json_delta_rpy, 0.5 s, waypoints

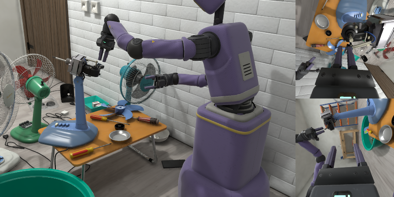R 482 74 520, 30 95 0, 0 0 -100, 46. L 531 324 684, 19 18 -96, 88 40 25, 13. Camera -560 1122 1053, 65 -66 -39, -70 -71 3

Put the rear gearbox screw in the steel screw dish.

{"right": {"position": {"x": 0.2, "y": -0.3, "z": 0.0}}, "left": {"position": {"x": 6.5, "y": 8.5, "z": -33.9}, "rotation": {"roll": -0.5, "pitch": -0.5, "yaw": 0.0}, "grip": 0.18}}
